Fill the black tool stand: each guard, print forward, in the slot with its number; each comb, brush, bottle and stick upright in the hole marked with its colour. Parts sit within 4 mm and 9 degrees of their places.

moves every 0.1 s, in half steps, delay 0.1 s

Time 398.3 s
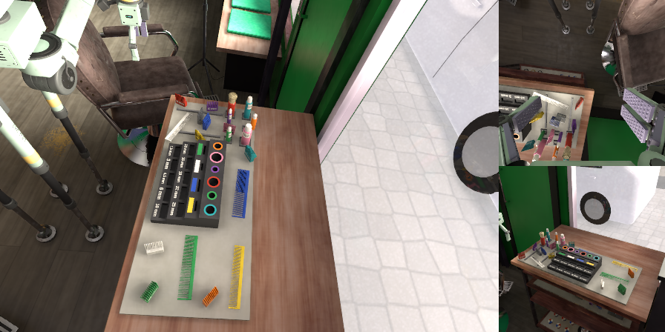C554 R435641452500600500490500600120e385624513

hold
R500494500
R500480500e500482500
R500468500e499466502
R500466500e499462502
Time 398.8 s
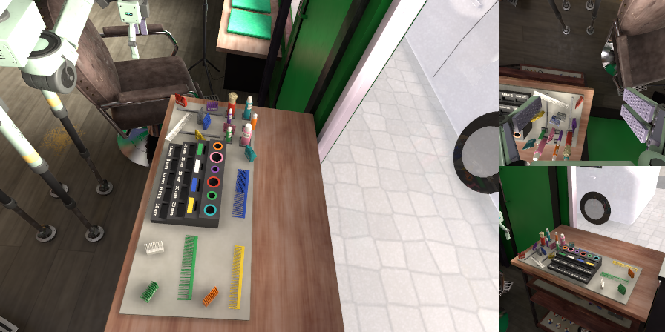C554 R435638452500600500490500600120e385622513

R500478500e499476502
hold
R500498500
hold
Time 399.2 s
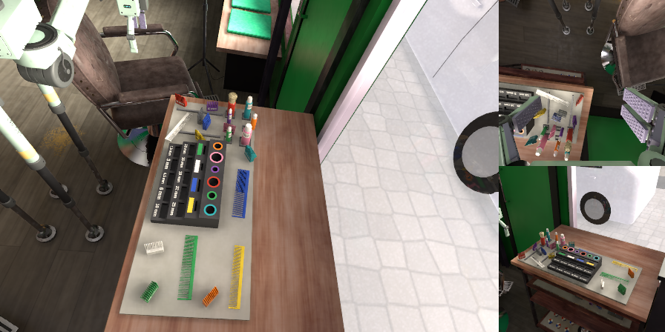C554 R435634452500600500490500600120e385616513

hold
hold
B500499500
B501496499
B503490497
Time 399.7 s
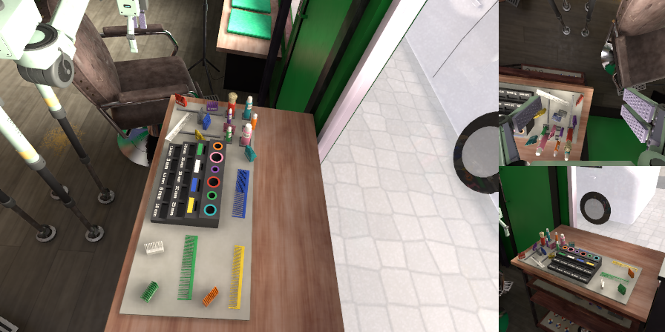C554 R435634452500600500490500600120e385617513

B506484494
B508478492
B509473491
B510469490
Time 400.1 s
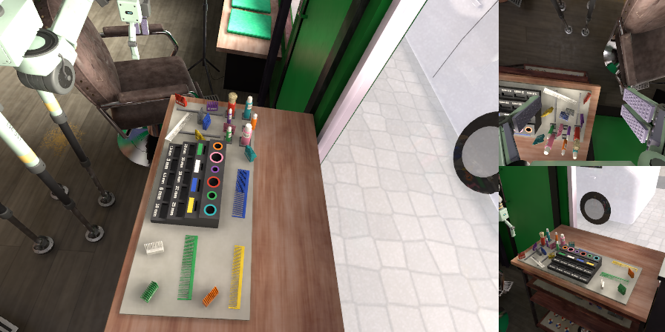C554 R439634442500600500492500600120e389617506

B511464488
B512461487
B513459487
B513458486
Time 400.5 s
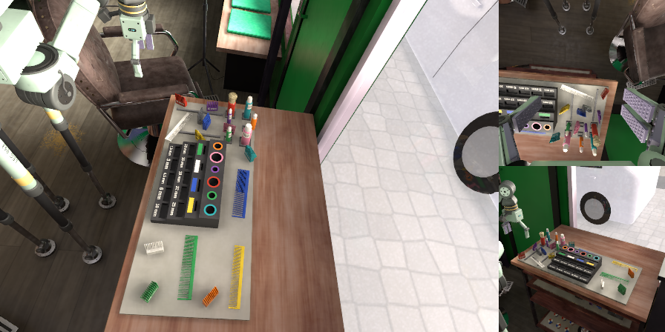C554 R446634423500600500495500600120e398617489

B514458486
B514458486
B513460487
B512460487
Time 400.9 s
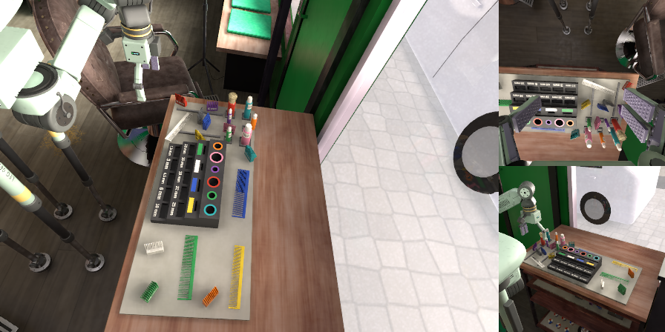C554 R453634400500600500500500600120e408616468

B511464488
B510467489
B509472490
B508477492
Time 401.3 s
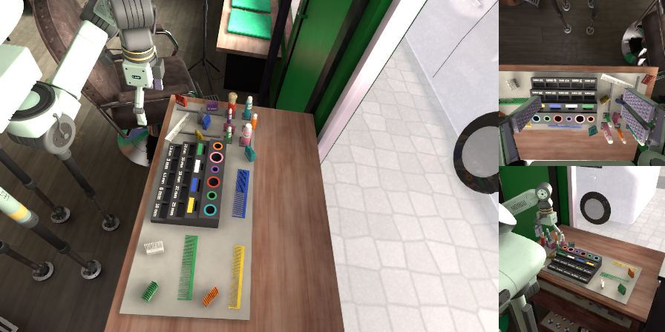C554 R458634380500600500503500600120e415616449

B506483494
B504488496
hold
hold
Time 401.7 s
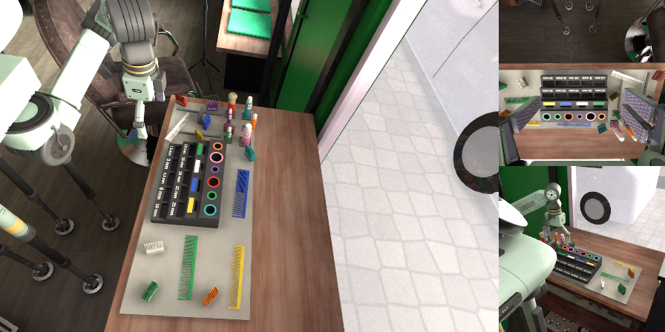C554 R460634371500600500505500600120e419616440

hold
hold
hold
hold
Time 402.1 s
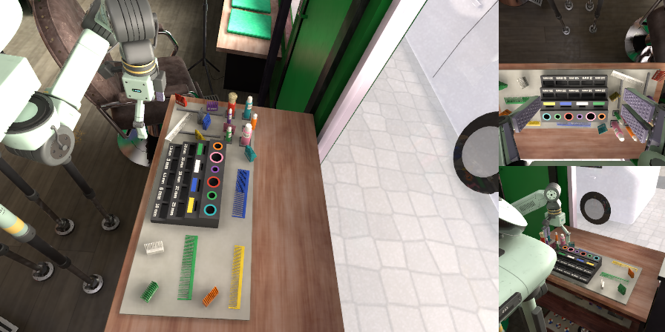C554 R460634372500600500505500600120e419617440

hold
R501506487500498500495
R504512472500496500484
R505518454500494500500
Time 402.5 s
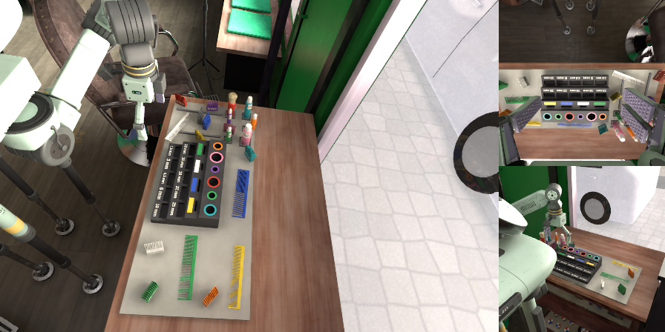C554 R460635370500600500504500600119e420616439

R506524442500492500475
R506530433500490500500e523470472
R506530430500490500478e523466467
R507530429498490499500e537478467
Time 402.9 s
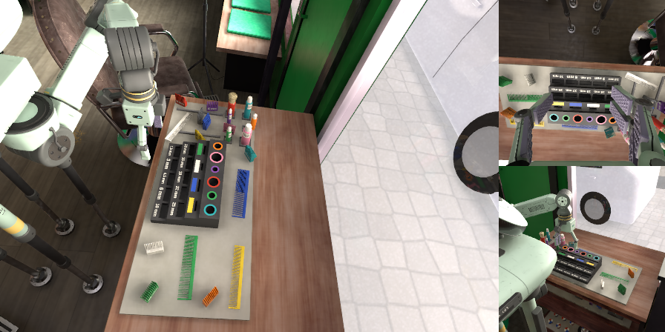C554 R462640357500600501497499600089e425611434

R507532429498488499481e562502466
R507536429498488499500e580520463
R509536430498490499479e575520460
R509536430500490500500e571518455
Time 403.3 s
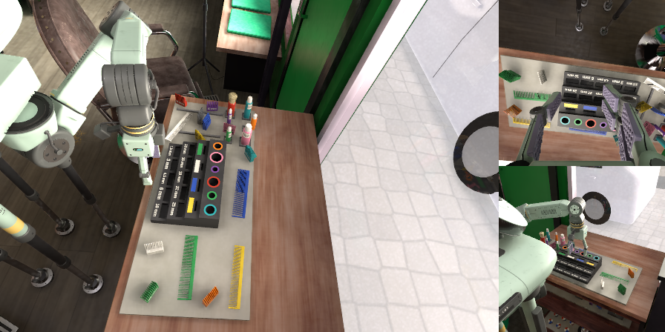C554 R463647342500600501489499599064e437610426

R507540429500490500482e567516450
R509542430498490499500e567524450
R507544429498490499479e562522447
R507548429497490501500e561530444
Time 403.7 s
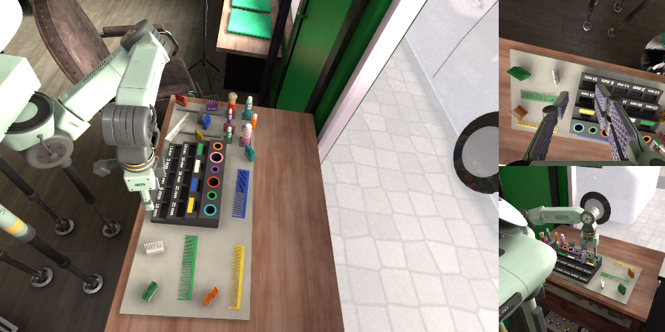C554 R465657325500600501481499598036e455615413

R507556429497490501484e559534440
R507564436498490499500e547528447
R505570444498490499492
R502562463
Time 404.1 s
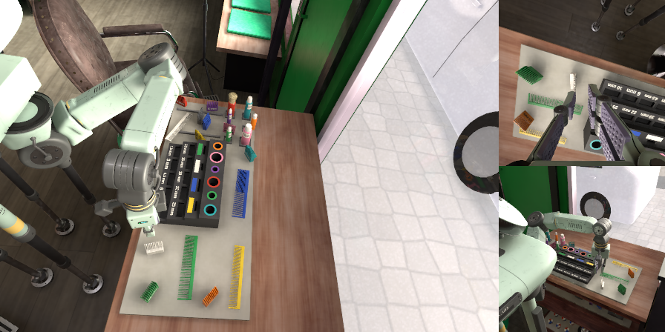C554 R467669312500600500474500597019e464620403

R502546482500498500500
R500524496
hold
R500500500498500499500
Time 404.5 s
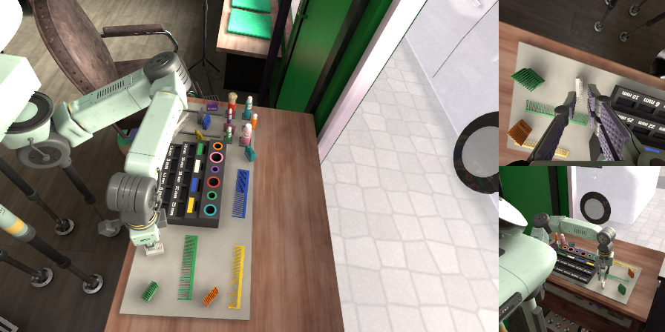C554 R467677309500600501472499596019e468622398

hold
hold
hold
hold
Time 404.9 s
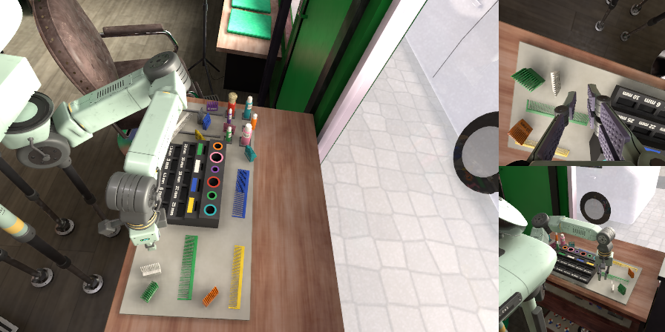C554 R467677309500600500472500596019e468622399

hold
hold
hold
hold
